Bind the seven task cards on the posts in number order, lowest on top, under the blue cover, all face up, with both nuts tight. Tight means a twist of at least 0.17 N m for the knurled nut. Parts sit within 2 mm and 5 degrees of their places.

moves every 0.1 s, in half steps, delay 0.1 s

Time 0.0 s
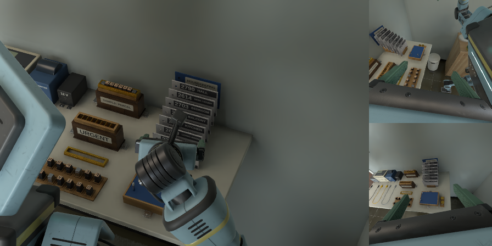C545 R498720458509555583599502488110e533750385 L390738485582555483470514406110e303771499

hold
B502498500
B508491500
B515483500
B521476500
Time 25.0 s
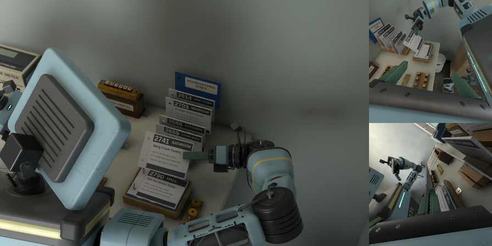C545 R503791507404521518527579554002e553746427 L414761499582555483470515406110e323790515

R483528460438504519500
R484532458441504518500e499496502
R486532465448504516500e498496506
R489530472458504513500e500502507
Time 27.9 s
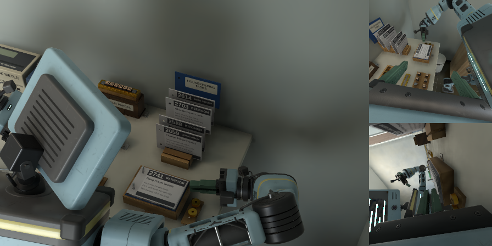C545 R508806493401510513510599497007e555750428 L414761499582555483470515406110e323790515

R500500500
hold
R506496512510500497508
R514484531527498490500
R524476548542498484500
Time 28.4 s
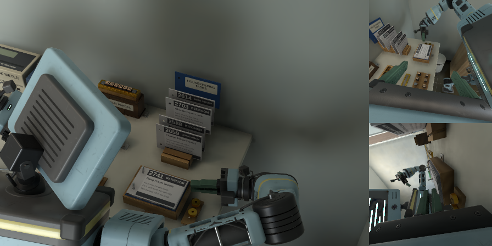C545 R508806494401511513511599500015e555750428 L414761499582555483470515406110e323790515

R530470560554498481500
R532470567560496480500
R531472568560496480500
R528474569560498480500
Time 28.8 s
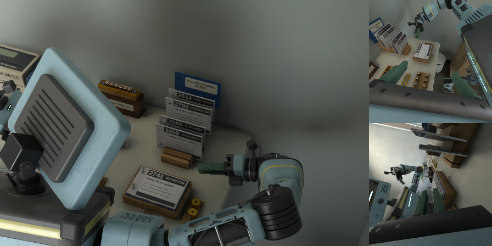C545 R515800506403519516523590537015e554750432 L414761499582555483470515406110e323790515

R527476570560498480500
R526478572560498480500
R525480574560498480500
R525482574561498478500
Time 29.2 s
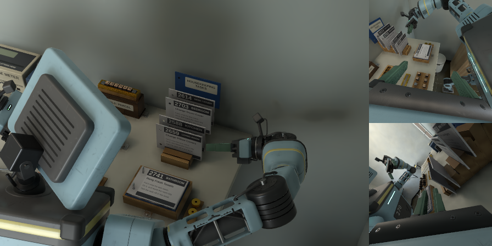C545 R521795522406525524534559573015e552751441 L414761499582555483470515406110e323790515

R523482572561498478500
R522484567556498482500
R518486559549498484500
R512490541534498488500
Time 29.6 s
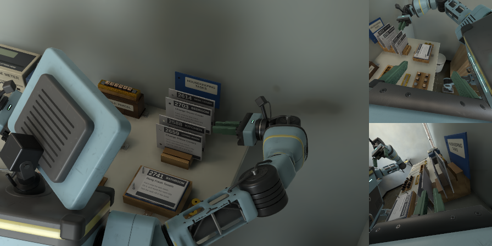C545 R526791537409526533538516591015e548754451 L414761499582555483470515406110e323790515

R506494519
R502500504503500500500
hold
hold
